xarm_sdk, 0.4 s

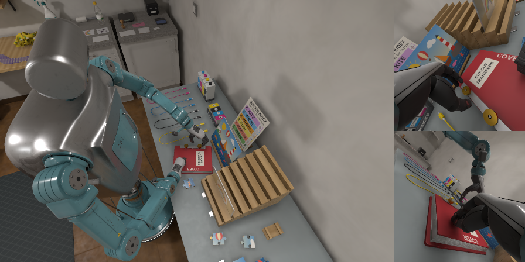R 336 37 38, 25 45 -86, 42 75 52, 0, tips 16 47 122, 25 50 126, 6 49 125. L 429 151 70, -1 0 -100, -94 34 1, 46, tips 15 -17 125, 24 -78 125, 7 -78 125. Base. Camera 362 -462 1020, 6 59 -80, 100 -8 1
right.set_servo_cartesian([335.6, 36.6, 38.0, 149.0, -0.2, 151.0])
right.set_gripper_position(0)
right.move_thumb(16.0, 46.9, 122.2)
right.move_index(25.1, 50.3, 125.7)
right.move_middle(6.4, 49.0, 125.3)
left.set_servo_cartesian([429.2, 150.6, 70.3, 179.7, 0.1, -109.7])
left.set_gripper_position(408)
left.move_thumb(14.8, -16.9, 124.7)
left.move_index(23.8, -77.6, 125.4)
left.move_middle(6.6, -78.2, 125.3)
base.move(0.0, 0.0, 0.0)

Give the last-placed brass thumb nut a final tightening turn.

right.set_servo_cartesian([335.3, 36.0, 35.8, 149.2, -0.2, 151.0])
right.move_thumb(15.9, 47.8, 122.0)
right.move_index(22.9, 45.0, 123.6)
right.move_middle(6.0, 45.2, 123.4)
left.set_servo_cartesian([370.4, 154.4, 75.6, 180.0, 0.1, -83.7])
left.set_gripper_position(411)
left.move_thumb(14.8, -15.9, 124.6)
left.move_index(23.8, -78.1, 125.5)
left.move_middle(6.6, -77.7, 125.3)
base.move(-0.1, -0.1, 0.0)
